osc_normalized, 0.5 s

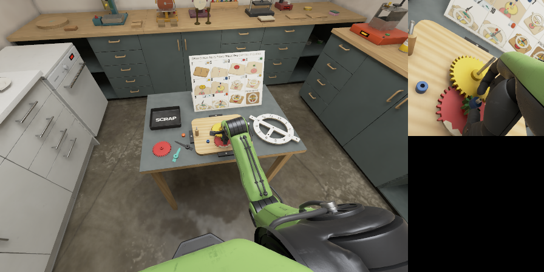R 547 -242 51, 0 0 -100, 96 -29 0, 14, tips 17 26 106, 17 68 108, 6 43 74, -10 40 66. Base. Camera 122 -20 669, 59 -17 -79, -27 -96 0

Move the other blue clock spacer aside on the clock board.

[0.000, -0.001, -0.025, -0.001, -0.001, 0.007, 0.88, 0.000, 0.012, 0.000, 0.007, -0.042, 0.001, 0.000, 0.000, 0.000, 0.000, 0.000, 0.000, 0.000, 0.000, 0.000]
